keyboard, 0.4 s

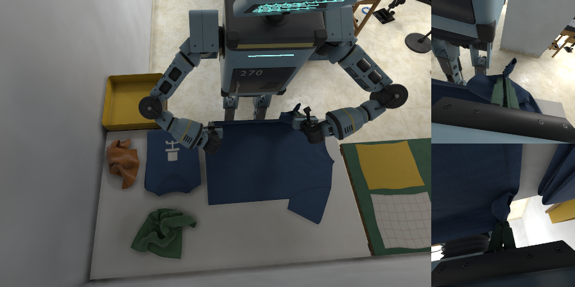R -17 1032 502, -4 60 80, -100 0 -5, 4. L 433 973 533, -4 60 80, 100 1 5, 4. Base. Camera 1114, 1 94 35, 100 -1 0

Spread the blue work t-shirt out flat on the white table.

R> r1 s25 i7 L> d2 f5 s40 i7
